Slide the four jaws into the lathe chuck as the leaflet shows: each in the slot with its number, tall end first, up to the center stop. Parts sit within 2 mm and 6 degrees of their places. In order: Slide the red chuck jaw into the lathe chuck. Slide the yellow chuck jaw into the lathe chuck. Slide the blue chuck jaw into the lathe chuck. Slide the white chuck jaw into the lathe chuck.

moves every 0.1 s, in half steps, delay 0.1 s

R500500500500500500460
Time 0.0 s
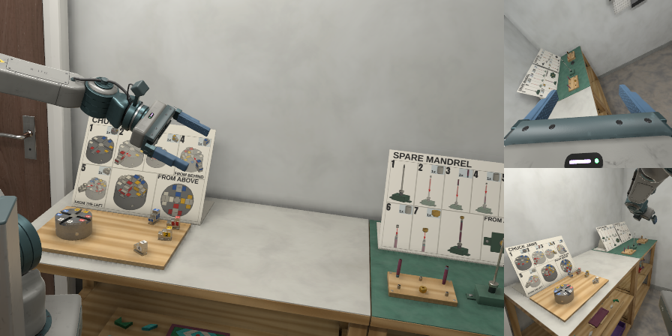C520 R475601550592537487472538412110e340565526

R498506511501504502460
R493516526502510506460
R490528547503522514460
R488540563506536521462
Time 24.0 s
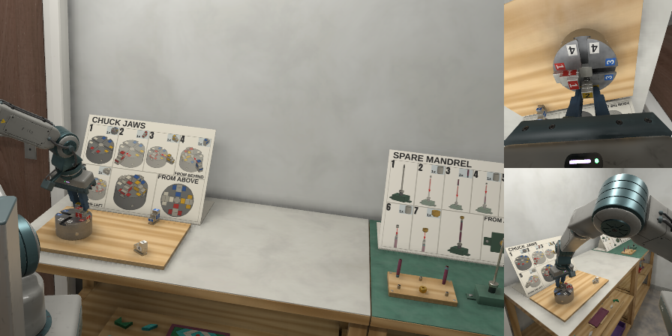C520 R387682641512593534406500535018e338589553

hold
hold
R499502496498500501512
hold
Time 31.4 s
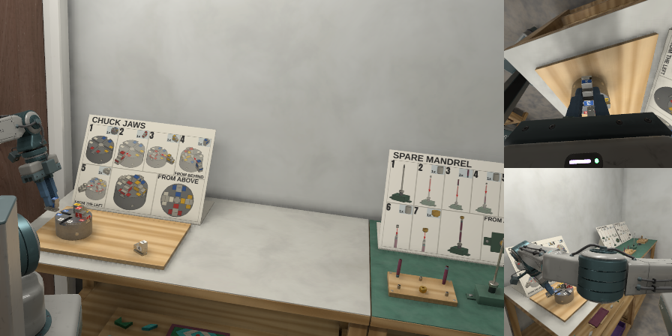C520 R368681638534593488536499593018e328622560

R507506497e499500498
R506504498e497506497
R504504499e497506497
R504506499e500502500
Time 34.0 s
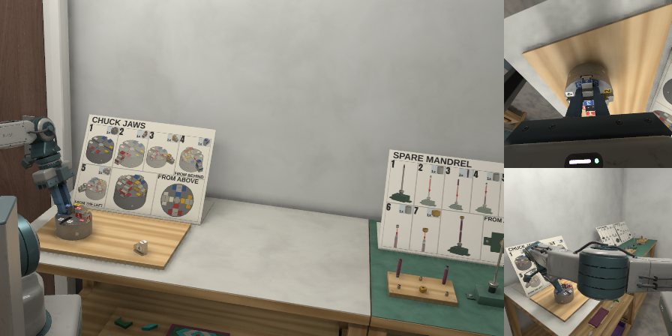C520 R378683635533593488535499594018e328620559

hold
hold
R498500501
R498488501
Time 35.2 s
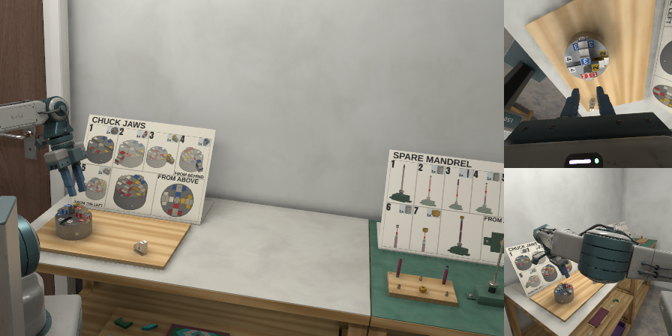C520 R397667626531594485547499588030e332610560

R618522446499524503500e537504531
R618526446501524502500e545502534
R617526447501522502500e550506536
R606532453500520500500
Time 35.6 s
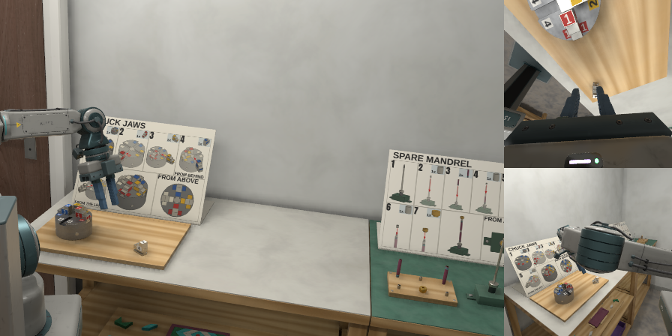C520 R418671617527594481559500580030e342611567

R588544462500518500500
R560548473500514500500
R534546483500508500500
R512534493
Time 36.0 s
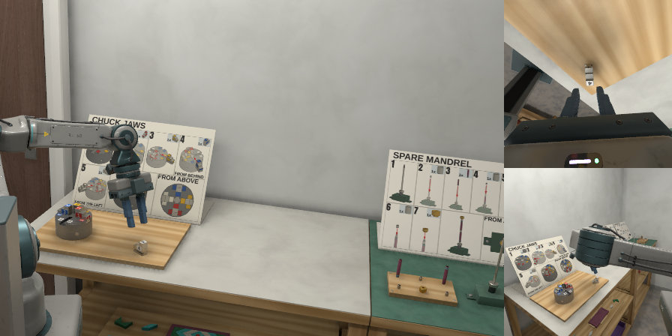C520 R435681609524594477569500573030e350615573

R504518499
hold
hold
hold
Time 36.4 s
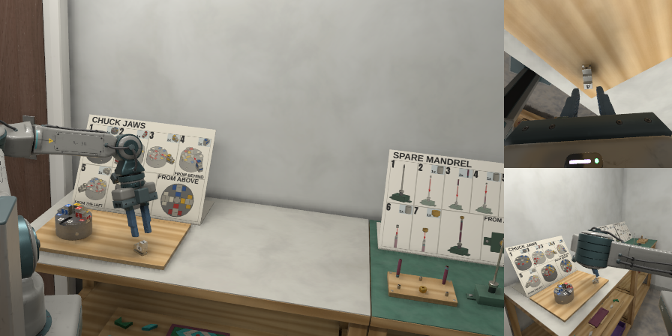C520 R436684609524594477569500573030e350616573

R499512503
R499526503
R501536502
R500538500e498528505
R500532500e497524503
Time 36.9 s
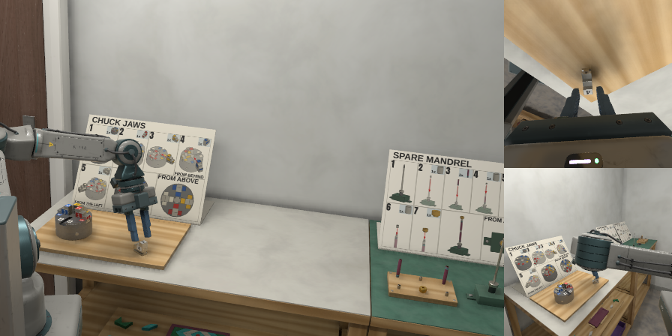C520 R436689609524594477569500573030e350619574

R500524500
R500512500
hold
hold
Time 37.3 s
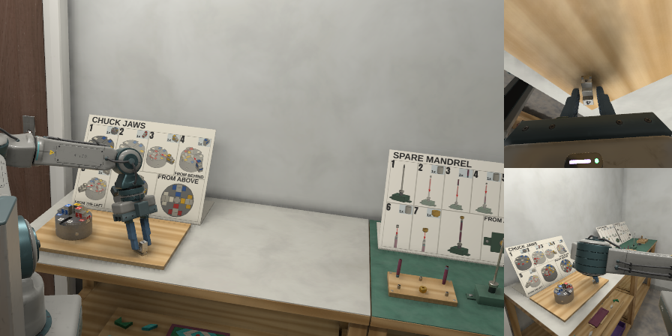C520 R436694609524594477569500573030e350621574

R500500500500498500470
hold
hold
hold
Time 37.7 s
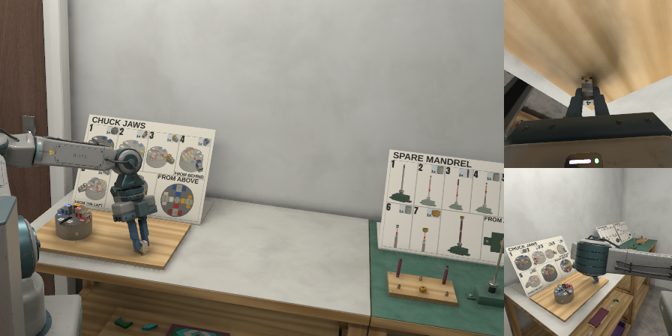C520 R436694609524594478568500573018e350621574

R500496500
R500480500
R500460500
R494446500
R487444501500496500500
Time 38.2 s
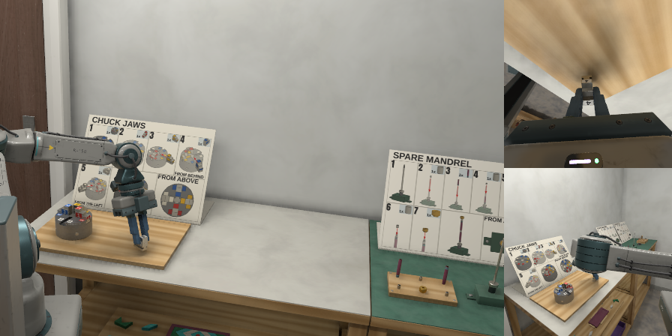C520 R435685609524595478568500573018e349617573

R474456504500484500500e473478480
R463468504499470498500
R452478503499456498500
R450482504500444500500
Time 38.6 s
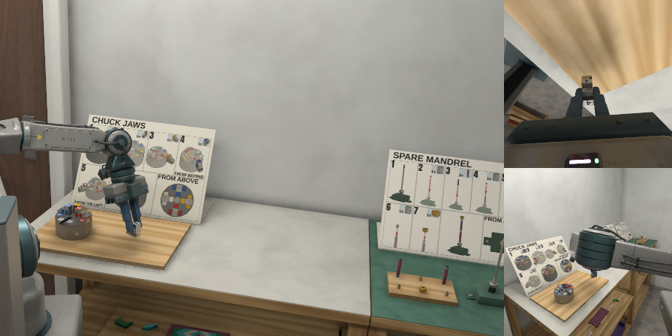C520 R428679610529594483552500585018e342612568

R450488504500438500500
R448492505500436500500e453464450
R448494505500436500500e459464449
R448494505500436500500e467458448
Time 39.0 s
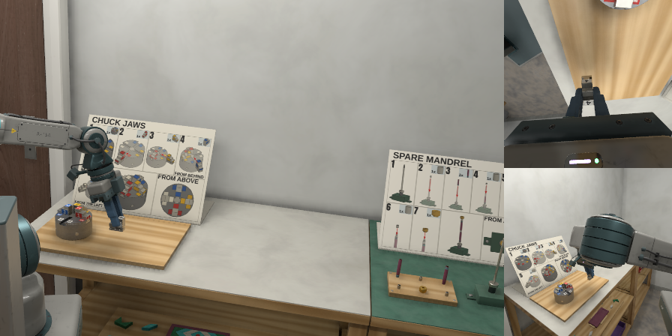C520 R417678611533594497509500600018e332604557

R448494503500434500500e476452449
R448494503500434500500e481450450
R448494505500436500500
R448496505500436500500
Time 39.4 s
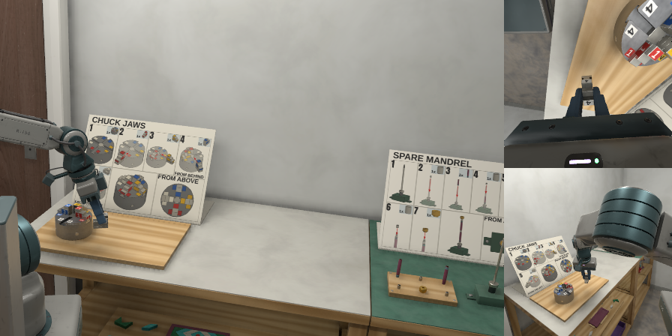C520 R405676612530594514457500590018e328593547

R448496505500434500500
R446494506500434500500
R448494505500436500500e524442467
R448496503500436500500e527446470
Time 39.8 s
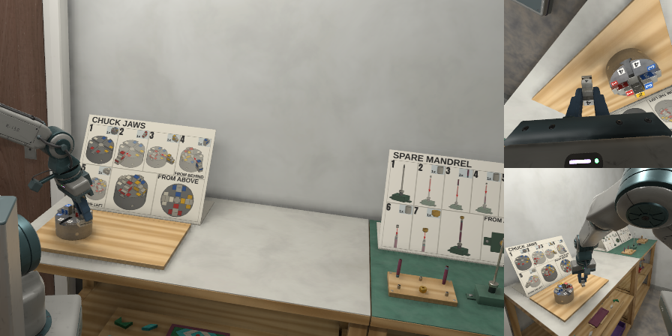C520 R395676613522594525424500565018e332580538

R448498503500444500500
R448500505500454500500
R455506505500470500500
R463512504500484500500
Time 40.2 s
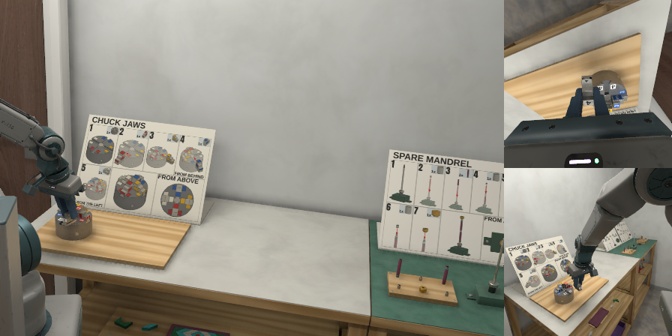C520 R385676614513594531407501537018e336573534

R479510502
hold
hold
hold
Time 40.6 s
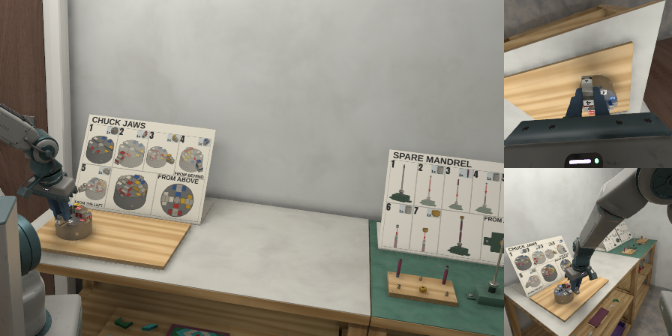C520 R382677614512594532406501535018e335573534

R490500506
R478502510
R477508513
R485512510
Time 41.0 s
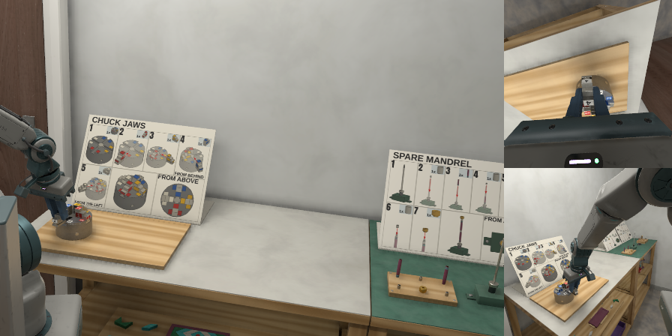C520 R378679616512594531406501535018e333575534

R495514508
R499514509
R501512508
R503508507
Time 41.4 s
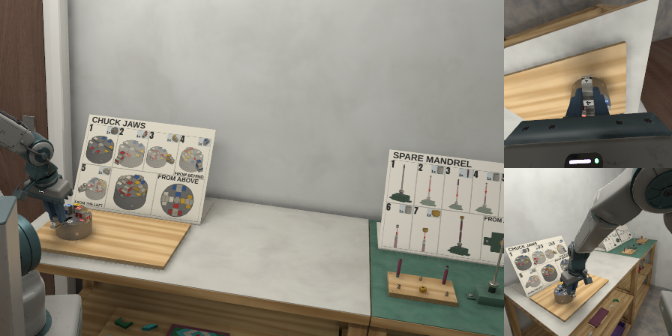C520 R378681618512594532406501535018e333577536

R504504505
R503502503e498508505
R501504504
R502506506
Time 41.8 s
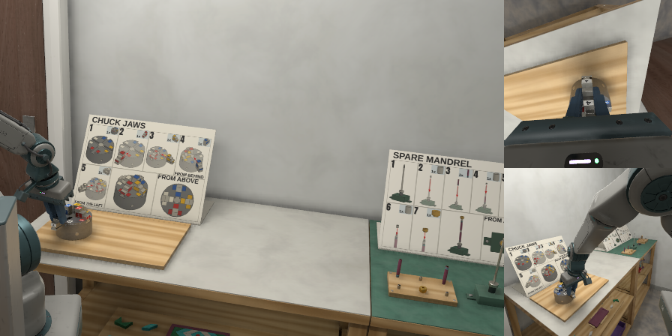C520 R378682618512594531406500535018e333578537

hold
R503504503
R501502504
R501500504
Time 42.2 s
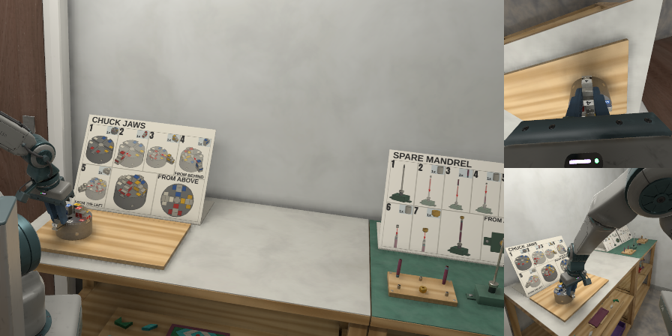C520 R379682619512594532406501535018e333579538

R501500504
hold
hold
R503500507500500500508
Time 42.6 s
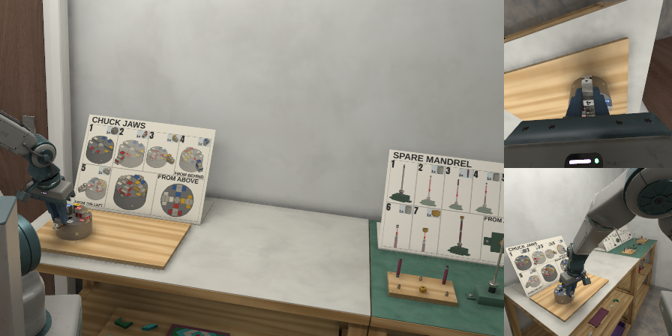C520 R379682619512594532406501535018e333579538

R506498515
R509498522
R510498526
R510498526
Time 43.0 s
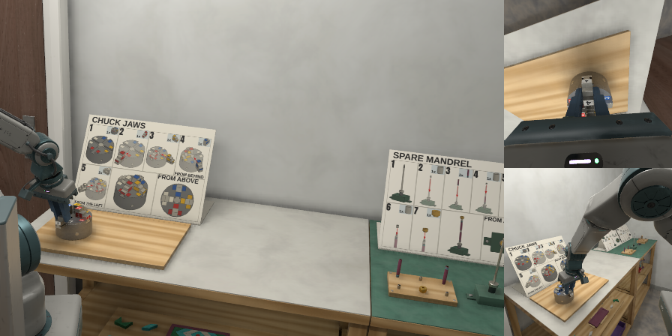C520 R381682624512594531406501535018e334581541

R509500524
R507500519
R505498513
hold
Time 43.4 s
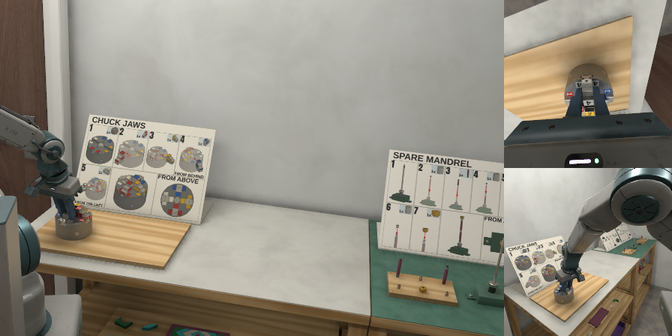C520 R382682627512594531406501535018e335582544

hold
R501500504502500499538
hold
hold
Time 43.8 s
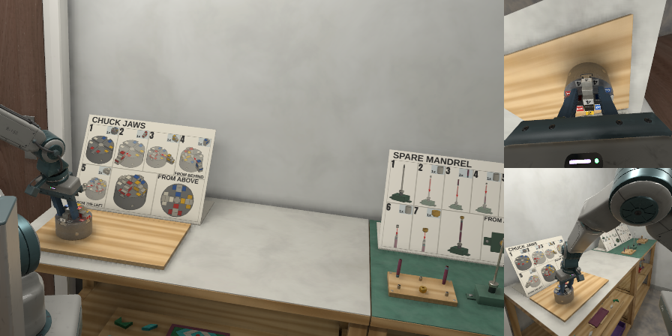C520 R382682628512594531406501535056e335582545

hold
R500496500
R500482500
R502466499
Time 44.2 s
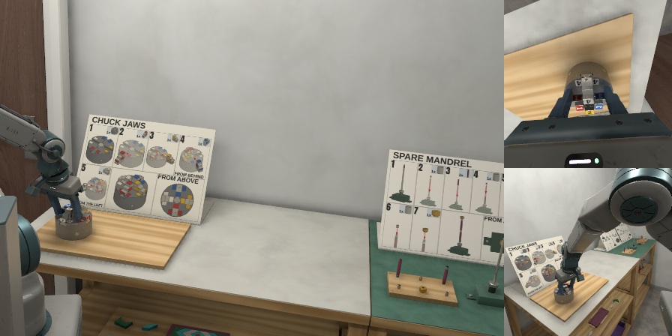C520 R382681628512594532406501535056e335582544

R500448496e496482478
R500436489e497478469
R500428472e498466456
R504430455
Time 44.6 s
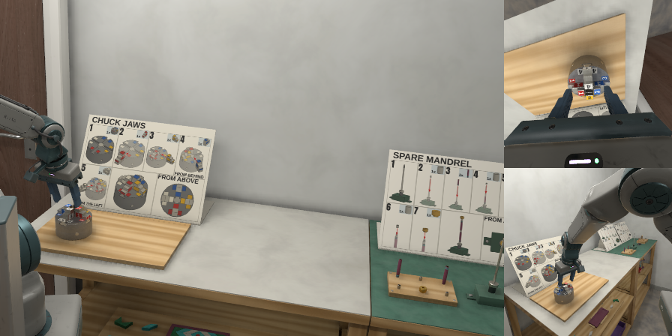C520 R382668625512594532406500535056e335576537

R506438448
R504452449
R503466458
R501476470
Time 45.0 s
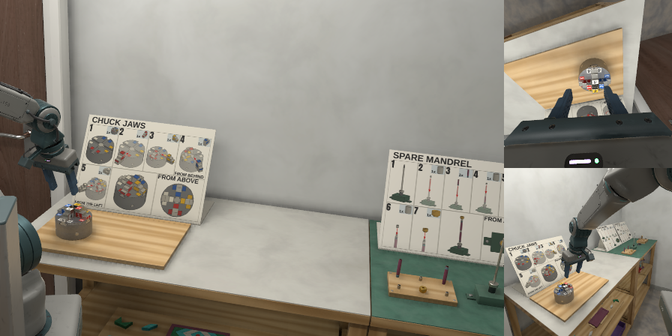C520 R383658615512594532406500535056e336568526

R501488485
R500496494
hold
hold
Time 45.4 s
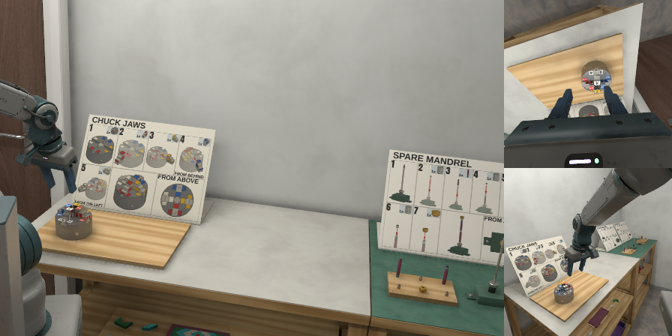C520 R383656613512594532406501535056e336567523

hold
hold
hold
hold
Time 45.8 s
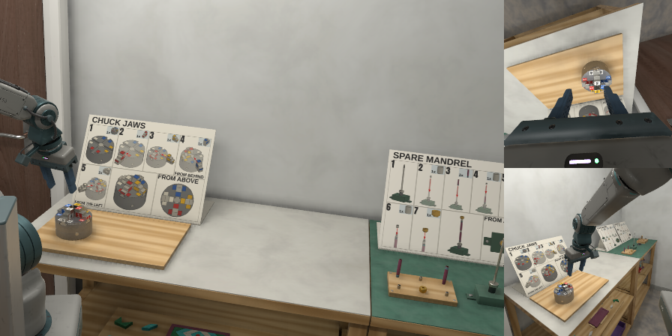C520 R383656613512594532406501535056e336567523

hold
hold
hold
hold
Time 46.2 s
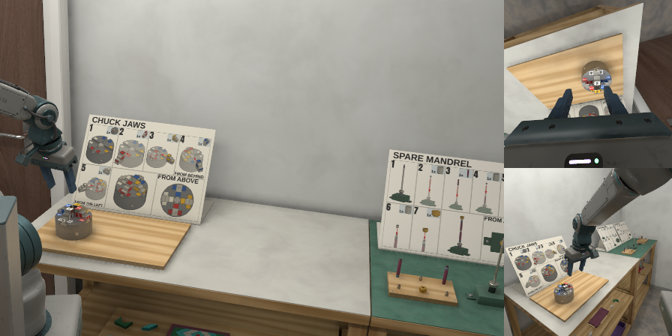C520 R383656613512594532406501535056e336567523

done
